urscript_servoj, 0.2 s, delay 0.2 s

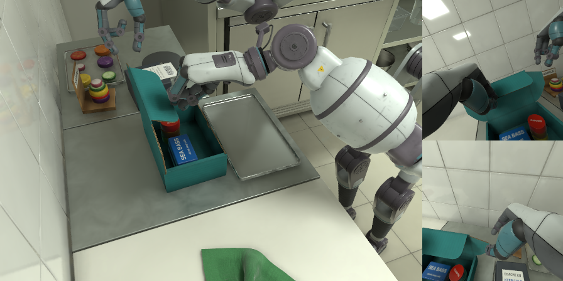R joints 51 37 -5 99 45 -82 40, 798 -369 231, 15 44 -88, 95 -32 0, 18, tips 21 31 154, 23 84 155, 8 55 93. L joints 61 17 -50 106 7 -61 53, 776 -136 205, 43 -35 -84, -85 16 -50, 0, tips 20 -46 152, 28 -62 155, 9 -54 86. Torso joints 518. Base. Camera 1026 397 670, -37 -60 -71, -85 53 -1
servoj([0.8957, 0.6539, -0.0916, 1.7231, 0.7870, -1.4283, 0.6985]) # right
rq_move(217) # right
set_thumb([0.021, 0.031, 0.154]) # right
set_index([0.023, 0.084, 0.155]) # right
set_middle([0.008, 0.055, 0.093]) # right
servoj([1.0636, 0.2956, -0.8767, 1.8509, 0.1217, -1.0723, 0.9321]) # left
rq_move(255) # left
set_thumb([0.020, -0.046, 0.152]) # left
set_index([0.028, -0.062, 0.155]) # left
set_middle([0.009, -0.054, 0.086]) # left
set_torso([0.518])
set_base([0.000, 0.000, 0.0000])

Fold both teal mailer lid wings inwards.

servoj([0.8946, 0.6532, -0.0923, 1.7211, 0.7865, -1.4269, 0.6976]) # right
rq_move(218) # right
set_thumb([0.022, 0.031, 0.154]) # right
servoj([1.1409, 0.3482, -0.8112, 1.8549, 0.3626, -1.1958, 0.8898]) # left
rq_move(206) # left
set_thumb([0.021, -0.029, 0.152]) # left
set_index([0.025, -0.091, 0.154]) # left
set_middle([0.009, -0.054, 0.093]) # left
set_base([0.000, 0.000, 0.0001])
